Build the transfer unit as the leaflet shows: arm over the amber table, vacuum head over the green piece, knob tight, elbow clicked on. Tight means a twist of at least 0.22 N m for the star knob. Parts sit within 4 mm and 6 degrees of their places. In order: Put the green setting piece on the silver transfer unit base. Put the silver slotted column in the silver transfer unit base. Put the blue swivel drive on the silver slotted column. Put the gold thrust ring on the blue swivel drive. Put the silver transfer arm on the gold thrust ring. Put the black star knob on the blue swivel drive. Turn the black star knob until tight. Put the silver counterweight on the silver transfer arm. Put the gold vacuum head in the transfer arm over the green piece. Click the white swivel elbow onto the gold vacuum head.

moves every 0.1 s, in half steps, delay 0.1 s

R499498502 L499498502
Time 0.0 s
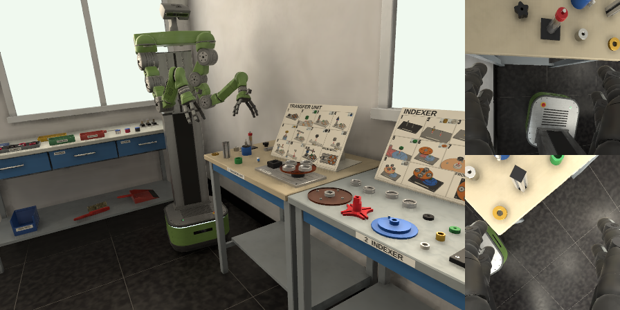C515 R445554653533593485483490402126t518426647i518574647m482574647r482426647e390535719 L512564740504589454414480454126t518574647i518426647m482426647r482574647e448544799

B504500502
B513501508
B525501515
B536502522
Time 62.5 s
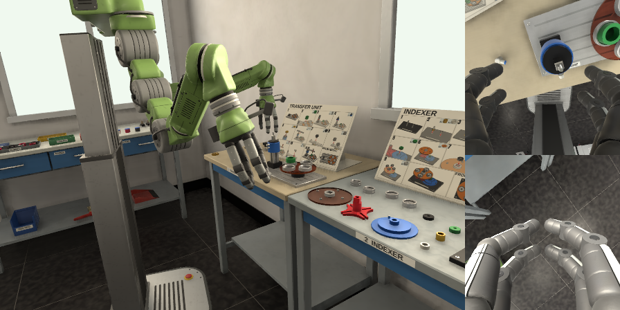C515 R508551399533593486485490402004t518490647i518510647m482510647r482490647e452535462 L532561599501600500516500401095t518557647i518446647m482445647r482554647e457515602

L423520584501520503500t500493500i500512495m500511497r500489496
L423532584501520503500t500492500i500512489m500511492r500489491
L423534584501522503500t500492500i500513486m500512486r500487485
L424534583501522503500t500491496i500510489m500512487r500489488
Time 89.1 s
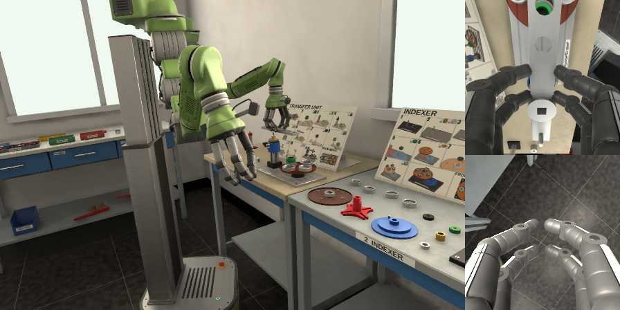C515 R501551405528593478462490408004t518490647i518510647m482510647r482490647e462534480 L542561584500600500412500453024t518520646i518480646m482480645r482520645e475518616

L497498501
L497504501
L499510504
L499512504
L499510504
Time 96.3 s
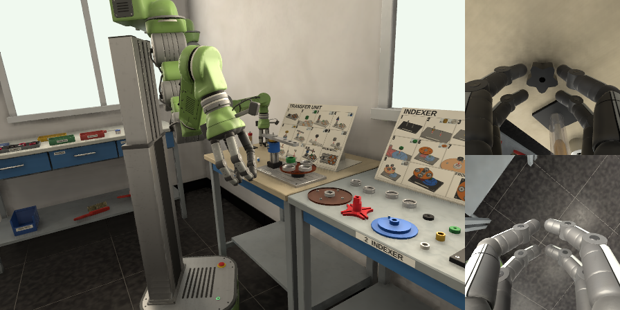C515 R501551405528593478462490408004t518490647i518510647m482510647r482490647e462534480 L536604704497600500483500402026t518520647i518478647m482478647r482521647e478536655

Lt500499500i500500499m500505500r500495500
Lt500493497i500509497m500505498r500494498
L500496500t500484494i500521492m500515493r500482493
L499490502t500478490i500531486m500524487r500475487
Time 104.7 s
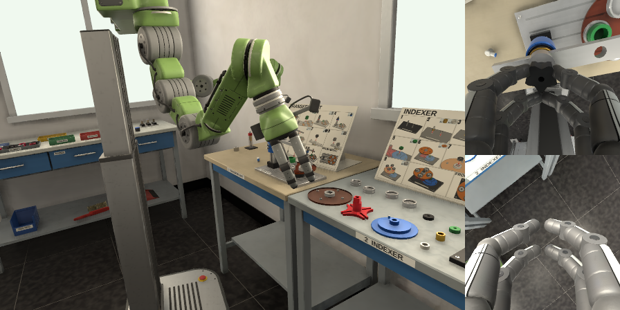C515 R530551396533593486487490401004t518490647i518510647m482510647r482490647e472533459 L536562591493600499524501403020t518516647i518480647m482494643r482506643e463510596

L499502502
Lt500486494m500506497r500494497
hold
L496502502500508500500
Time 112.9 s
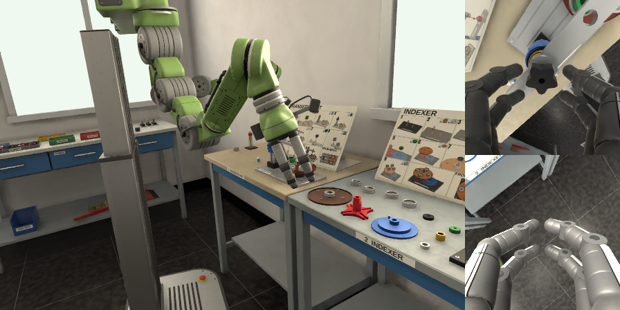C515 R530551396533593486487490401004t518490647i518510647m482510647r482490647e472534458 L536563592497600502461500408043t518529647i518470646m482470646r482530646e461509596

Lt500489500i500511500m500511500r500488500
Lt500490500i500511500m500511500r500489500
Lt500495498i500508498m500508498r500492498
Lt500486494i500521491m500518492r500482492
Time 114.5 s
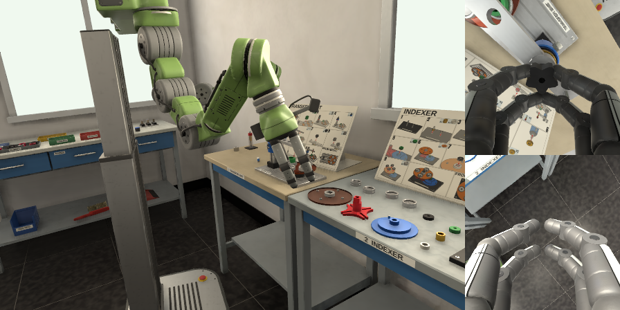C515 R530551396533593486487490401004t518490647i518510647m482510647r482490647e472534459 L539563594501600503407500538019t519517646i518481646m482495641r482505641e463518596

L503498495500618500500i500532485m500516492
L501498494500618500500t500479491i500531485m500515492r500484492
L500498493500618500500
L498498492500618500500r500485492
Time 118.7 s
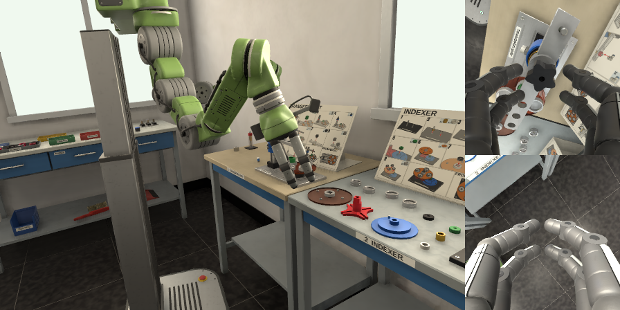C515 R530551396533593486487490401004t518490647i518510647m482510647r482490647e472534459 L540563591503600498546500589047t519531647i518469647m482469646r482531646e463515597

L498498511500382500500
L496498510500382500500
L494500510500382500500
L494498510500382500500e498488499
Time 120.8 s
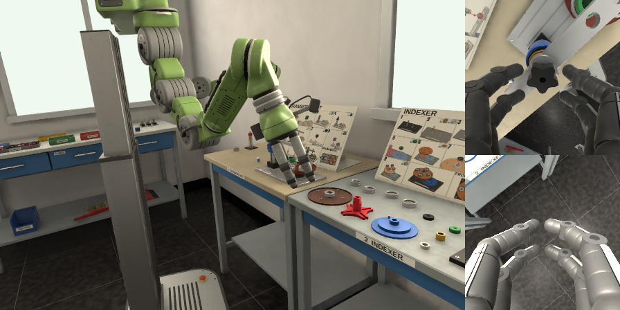C515 R530551396533593486487490401004t518490647i518510647m482510647r482490647e472534458 L536563593497600501465500406040t519528647i518472647m482472647r482529647e461510597

Lt500487500i500513500m500513500r500487500
Lt500497499i500505499m500505499r500495499
Lt500490496i500516494m500515494r500484494
Lt500480491i500528486m500526487r500474487
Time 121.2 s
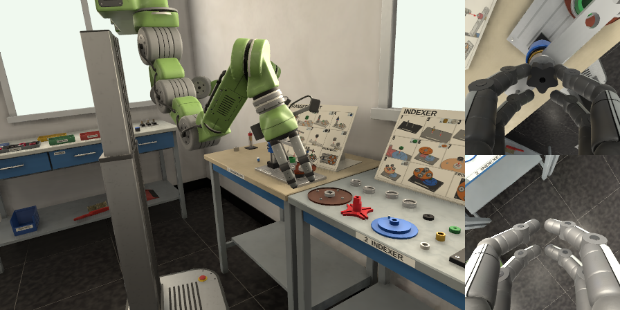C515 R530551396533593486487490401004t518490647i518510647m482510647r482490647e472534458 L536563593497600501465500406024t519520647i518480647m482482646r482518646e461510597

Lt500475488i500534481m500530483r500469483
L499498502500508500500m500520488r500480488
L500498504500546500500t500474488i500535482m500520489r500480489
L501496506500590500500i500534482
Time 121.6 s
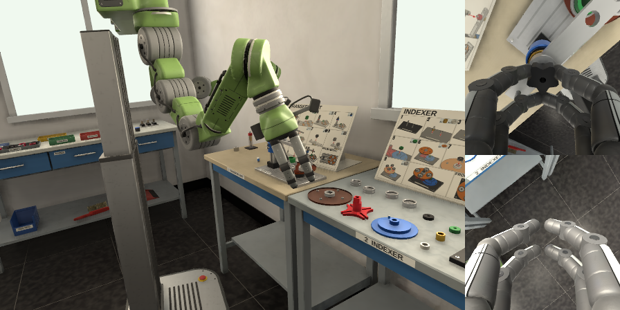C515 R530551396533593486487490401004t518490647i518510647m482510647r482490647e472534458 L536563593497600501461500408019t519518646i518482646m482495641r482505641e461510597

L505496508500614500500t499475489m500519490
Re501498498 L506498506500618500500e510528499
L506498506498618499500t500477489i500533483m500518490r500482490
L505498503498618499500i500532484m500517491r500483491
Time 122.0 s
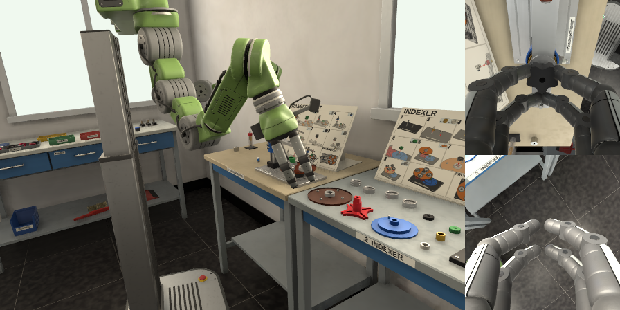C515 R530551396533593486487490401004t518490647i518510647m482510647r482490647e472534458 L537563594498600503407499463019t518517646i518482646m482495641r482505641e462514597

L506498501500618500500t500478490i500531485m500516492r500484492
L507498500500620500500t500479490i500530486r500485492
L507498497500620500500t499479491m500515492
Re501498498 L505498496498620499500t500480491i500529486e510528499
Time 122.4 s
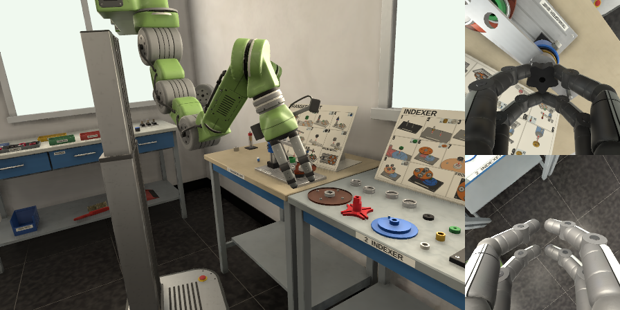C515 R530551396533593486487490401004t518490647i518510647m482510647r482490647e472534458 L540563594501600503416499554020t519517646i518481646m482495642r482505642e464520596

L501498494498618499500i500529487m500514493r500486493
L501498494500618500500
L500498493500618500500i500528487m500513493r500487493
L498498492500618500500t499481492e503502499
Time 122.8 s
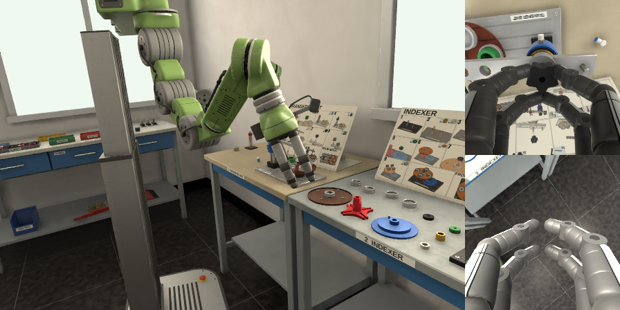C515 R530551396533593486487490401004t518490647i518510647m482510647r482490647e472534458 L541563592503600501474499597020t519517646i518481646m482495642r482505642e465524596

L495498492500620500500
L493498493500620500500e500498500
L493498493500620500500e500498500
Re500500500 L492498495500618500500e498492499
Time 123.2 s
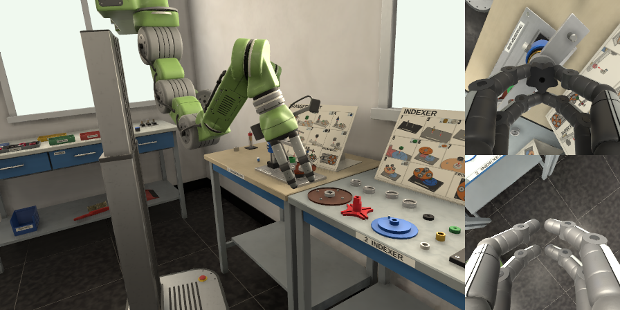C515 R530551396533593486487490401004t518490647i518510647m482510647r482490647e472534459 L540563590503600499555500584020t518517646i518481646m482495642r482505642e465525596

Re501504498 L489498495500618500500e497490501
L488498497500618500500t500482492i500527488m500512494r500488494e499490502
Re501500498 L488498500500620500500e497490501
Re501502498 L489498503500620500500e497488501
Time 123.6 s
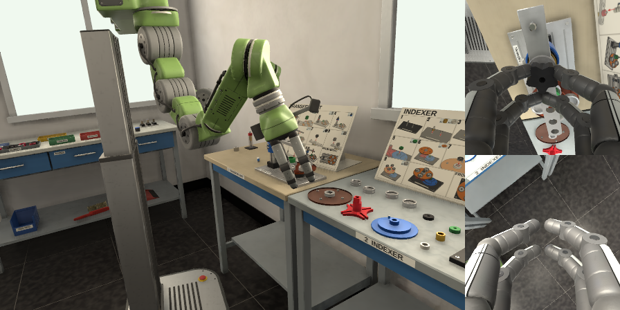C515 R530551396533593486487490401004t518490647i518510647m482510647r482490647e472534459 L538563589501600497600500505020t518517646i518481646m482495642r482505642e464523596

L488498504500620500500
L489498507500612500500
L492498505500572500500
hold
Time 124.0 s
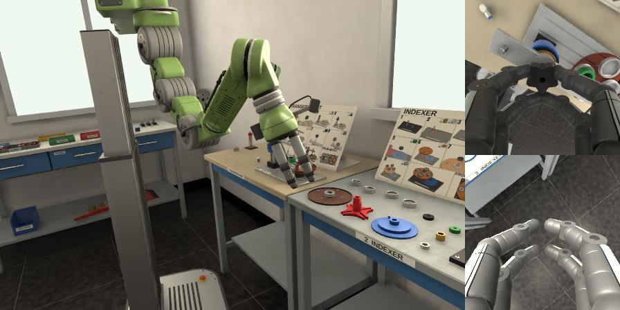C515 R530551396533593486487490401004t518490647i518510647m482510647r482490647e472534459 L537563590498600498578500437020t518517646i518481646m482495642r482505642e464524596

L497498501500504500500
hold
Lt500486495i499521492m500509496r500491496
Lt500495499i500507498m500503499r500497499
Lt500501500i500499500m500499500r500501500
Li500499500
Lt500501500i500499500m500499500r500501500
Lt500502500i500498500m500498500r500502500
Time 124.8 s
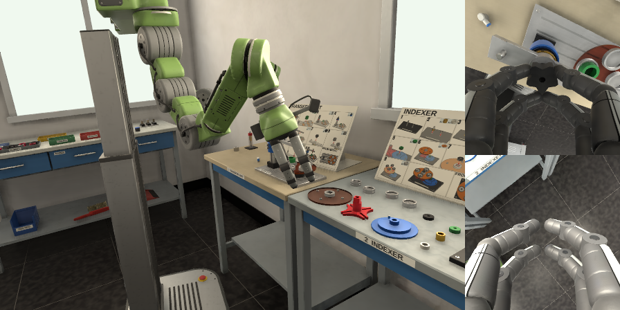C515 R530551396533593486487490401004t518490647i518510647m482510647r482490647e472534459 L537563590498600498577500436025t518520647i518479647m482492643r482508643e464523596

Lt500506500i500495500m500492501r500508501
Lt500511500i500489500m500482503r500518503
Lm500481503r500519503
Li500494500m500485503r500515503
Lm500491501r500509501
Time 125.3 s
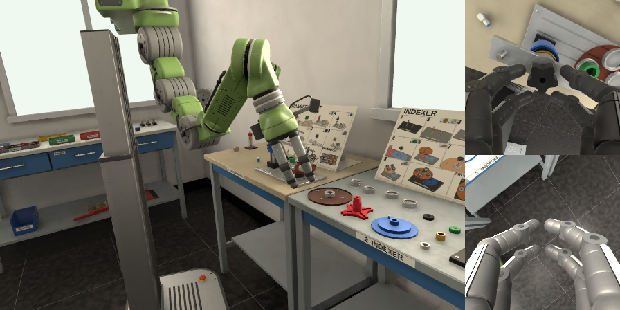C515 R530551396533593486487490401004t518490647i518510647m482510647r482490647e472534459 L537563590498600498577500436043t518529647i518470647m482478645r482522645e464523596

hold
L496498502500492500500
L500496500500454500500
L503496499500412500500
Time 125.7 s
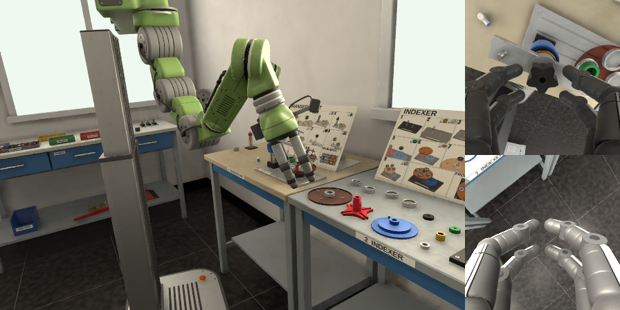C515 R530551396533593486487490401004t518490647i518510647m482510647r482490647e472534459 L537563590498600498578500437047t518531647i518469647m482469646r482531646e464523596

L506496499498388499500
L506496501500382500500
L508496503500380500500
L507498504500382500500
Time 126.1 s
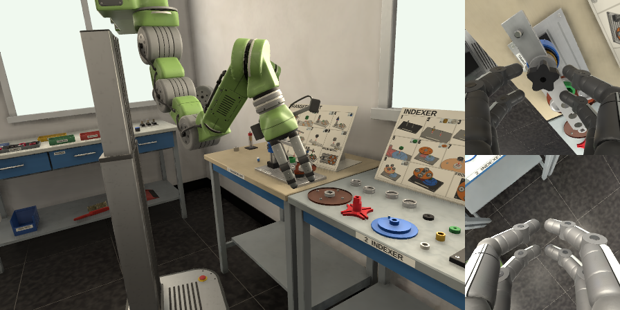C515 R530551396533593486487490401004t518490647i518510647m482510647r482490647e472534459 L538563590500600497600500503047t518531647i518469647m482469646r482531646e463520596

L504498505501382498500
L503498507501382498500
L502498508500382500500
L501498510500382500500
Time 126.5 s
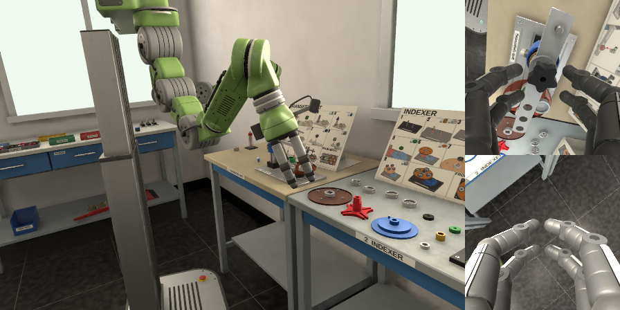C515 R530551396533593486487490401004t518490647i518510647m482510647r482490647e472534459 L540563590502600499564499576047t518531647i518468647m482469646r482531646e463515596

L501498510500382500500e502488501
Re501502498 L498500511501384498500e500488500
L495500511500382500500
L494498510500382500500
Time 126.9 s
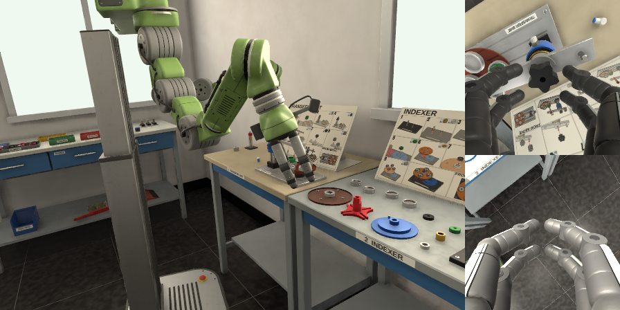C515 R530551396533593486487490401004t518490647i518510647m482510647r482490647e472534458 L540563592503600501486499599047t518531647i518468647m482469646r482531646e462512596

L492498509500382500500e500490500
L491498506501382498500e500498500
L490500505501382498500e500502500
L488498504500382500500e500498500
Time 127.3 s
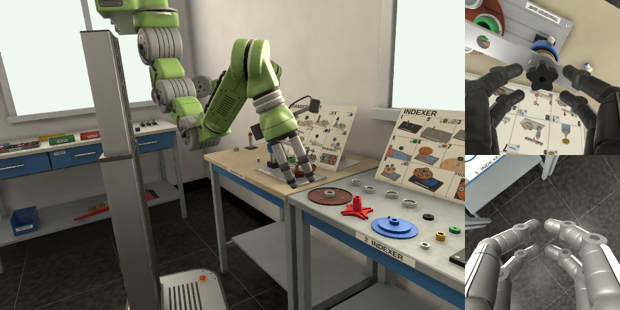C515 R530551396533593486487490401004t518490647i518510647m482510647r482490647e473535458 L539563594501600503417499556047t518531647i518468647m482469646r482531646e462509597

L487500501500382500500e502500501
L488498500500384500500e503500499
L489500498500384500500e501502498
L489502498500382500500e500500500
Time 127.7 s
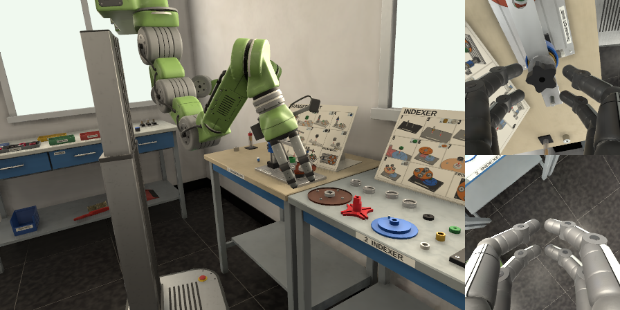C515 R530551396533593486487490401004t518490647i518510647m482510647r482490647e473534458 L537563594498600503403499476047t518531647i518468647m482469646r482531646e462509597

L490504496500380500500e500502500
L492502495500388500500
L495500497500428500500e501500498
hold
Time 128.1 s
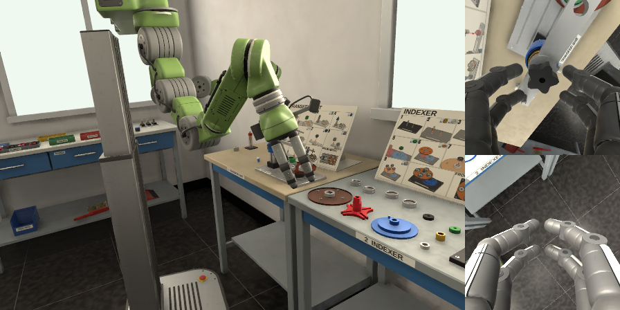C515 R530551396533593486487490401004t518490647i518510647m482510647r482490647e473534458 L536563593496600501451499413047t518531647i518468647m482469646r482531646e461509597

L496500502500496500500
hold
Lt500496500i500504500m500502501r500498501
Lt500491500i500509500m500508501r500492501
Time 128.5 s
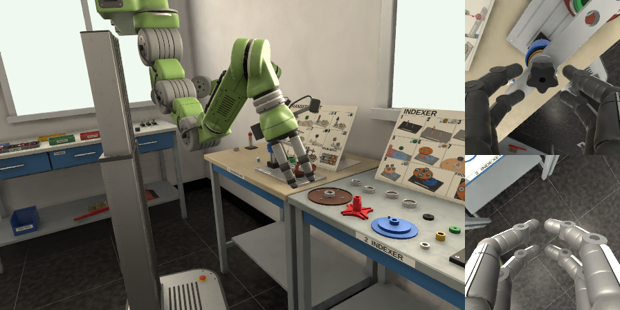C515 R530551396533593486487490401004t518490647i518510647m482510647r482490647e473535458 L536563593496600501463499407047t518531647i518468647m482469646r482531646e461509597

Lt500487499i500513499m500511500r500488500
Lt500487500i500513500m500513500r500487500
Lt500494500i500506500m500511500r500492500
Lt500501500i500500499m500505500r500494500
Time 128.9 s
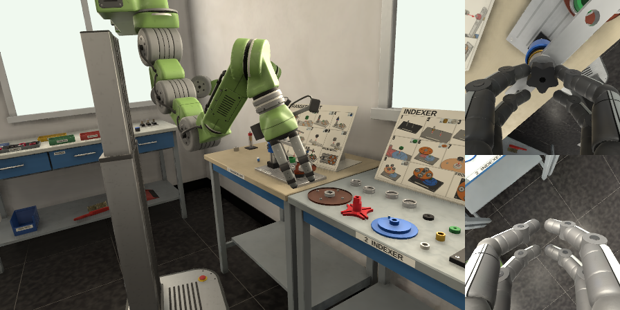C515 R530551396533593486487490401004t518490647i518510647m482510647r482490647e473535458 L536563593496600501463499407023t518519647i518480647m482479647r482521647e461509597

L499500502500508500500t500494498i500508497m500505498r500494498
L500500504500546500500t500484494i500521492m500516492r500482492
L502498508501588498500t500477490i500531486m500526486r500474486
L502498508501612498500t500478490i500532485r500478488
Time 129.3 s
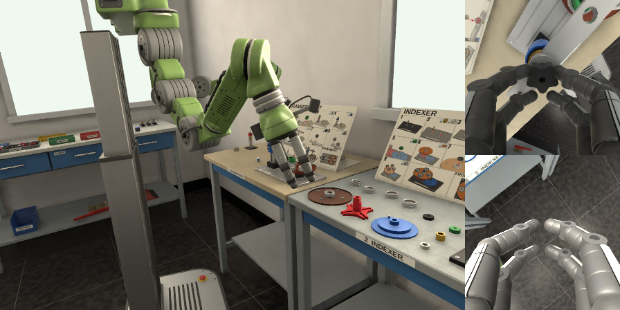C515 R530551396533593486487490401004t518490647i518510647m482510647r482490647e473535458 L536564593496600501452499412021t518517647i518481646m482489644r482510645e462510597

L506498506500618500500t500479491i500529487m500515493r500485493
Re498492503 L507498504500618500500t500481492i500527488m500513494r500487494e510528499
L507498504500618500500t500482492i500526489m500512495r500488494e508530498
Re498492503 L506498501500618500500i500525490m500511495r500489495e507530500
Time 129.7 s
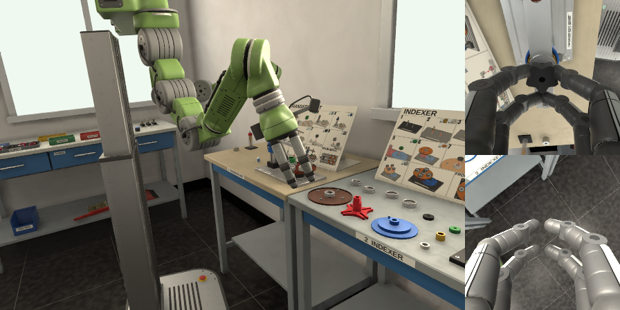C515 R530551396533593486487490401004t518490647i518510647m482510647r482490647e472534458 L538564594499600504401500485020t518517647i518481646m482494642r482505643e463516596

L506498499500618500500t500483493i500524490m500510495r500490495
L507498497498618499500t500484493m500509495r500491495
L505500496500618500500t500485494i500523491m500508496r500492496
L503498495500618500500i500522491
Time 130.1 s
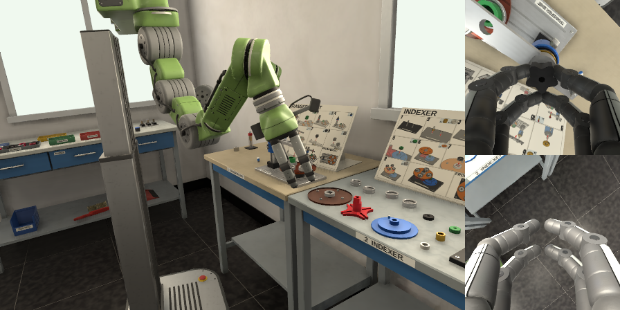C515 R530551396533593486487490401004t518490647i518510647m482510647r482490647e472533459 L539564594502600503416500555020t518517647i518481647m482494642r482505643e463520596

L501498494500618500500
L500498493500618500500
L497498493500618500500
L495498492500618500500
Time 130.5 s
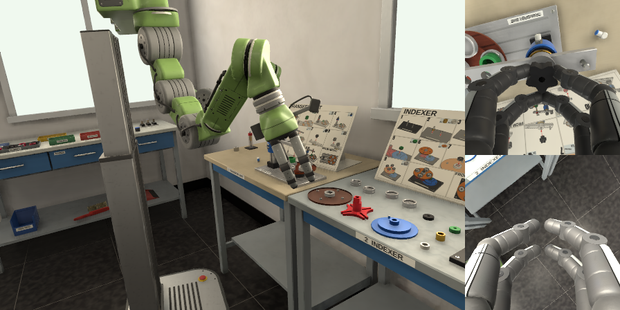C515 R530551396533593486487490401004t518490647i518510647m482510647r482490647e472533459 L541564592504600501485499599020t518517647i518481647m482494642r482506643e464524596

L495498492500618500500e504504500
Re500500500 L493498493500618500500e500494500
L492498495500618500500e502492501
Re501502498 L488498497500618500500e499490502
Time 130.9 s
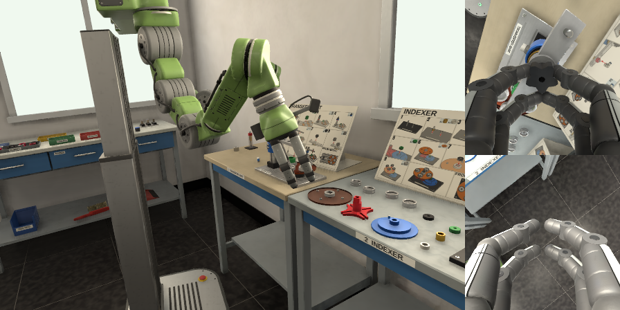C515 R530551396533593486487490401004t518490647i518510647m482510647r482490647e472534459 L540564590503600498571499570020t518517647i518481647m482494642r482506643e465525596

Re501502498 L489498498500618500500e499488502
Re501502498 L488498500500618500500e499486502
Re501502498 L487498501500618500500e500488500
L488498504500618500500e502498501
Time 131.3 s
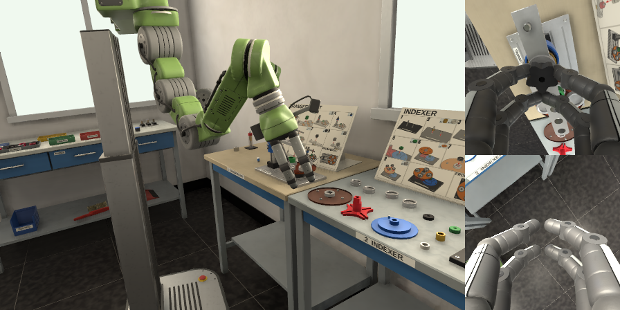C515 R530551396533593486487490401004t518490647i518510647m482510647r482490647e472534459 L538564589501600497600500505020t518517647i518481647m482494642r482506643e464523596

L490498505500610500500i500521492m500507497r500493496
L492498505500572500500
L495498504500530500500
hold
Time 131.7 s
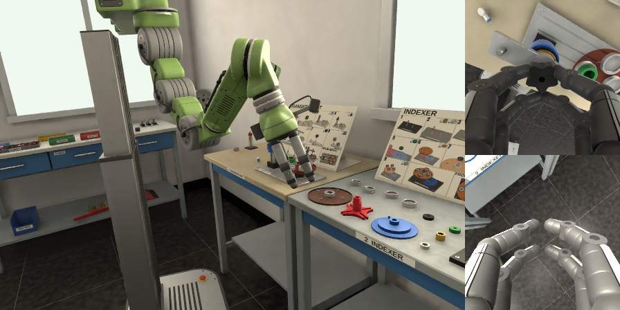C515 R530551396533593486487490401004t518490647i518510647m482510647r482490647e472534458 L537564590498600497579500438020t518517647i518481647m482494642r482506643e464524596

Li500522491r500492496
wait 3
L496498502
hold
hold
Lt500489496i500517494m500506497r500494497
Lt500496498i500506498m500502499r500498499
Lt500501500i500499500m500499500r500501500
Lt500501500m500499500r500501500
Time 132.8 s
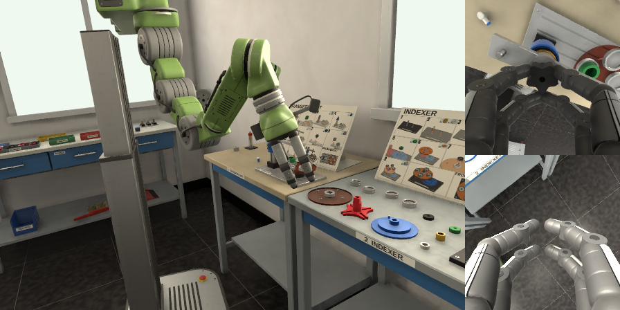C515 R530551396533593486487490401004t518490647i518510647m482510647r482490647e472534458 L536564590498600497577500436024t518519647i518479647m482493643r482507643e464524596

Lt500501500i500498500m500498500r500502500
Lt500501500i500498500m500498500r500502500
Lt500505499i500495500m500492501r500508501
Lt500511499i500490500m500483503r500517503
Lt500512500i500489500m500481503r500519503
Lt500507500i500494499m500485502r500515502
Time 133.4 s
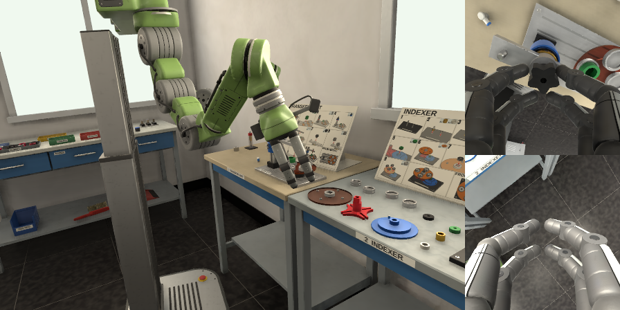C515 R530551396533593486487490401004t518490647i518510647m482510647r482490647e472534458 L536564590498600497577500436035t518525646i518474647m482485644r482515644e464524596

Lt500502500m500491501r500509501
hold
L497498501500492500500
L500496500500454500500
